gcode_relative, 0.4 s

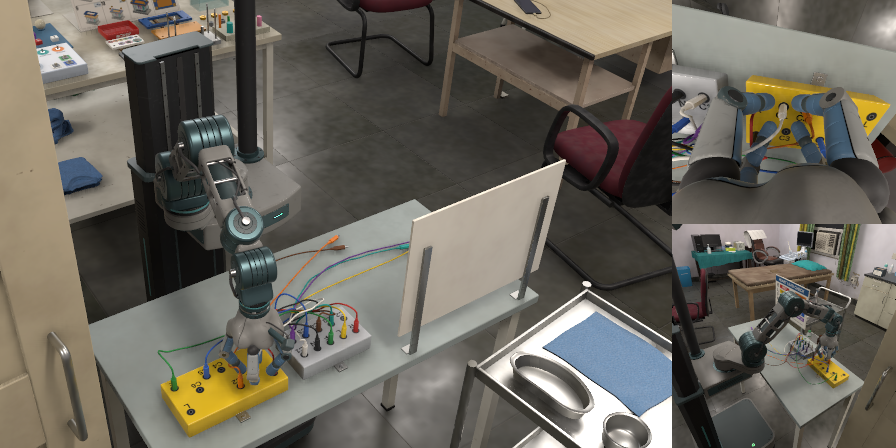R 579 -255 75, 1 -1 -100, -64 -77 0, 38, tips 0 -30 158, 27 0 157, 0 28 157, -28 0 157. Base. Camera 1520 -892 1289, -60 53 -60, 63 77 5

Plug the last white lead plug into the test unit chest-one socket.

G91 G1 X0.7 Y-0.1 Z51.6 A-4.4 B-8.3 C0.4 S51.2
M100 (thumb) 0.0 3.2 -0.5
M100 (index) -2.6 0.0 -0.6
M100 (middle) 0.0 1.4 0.1
M100 (ring) 4.4 0.0 -0.7
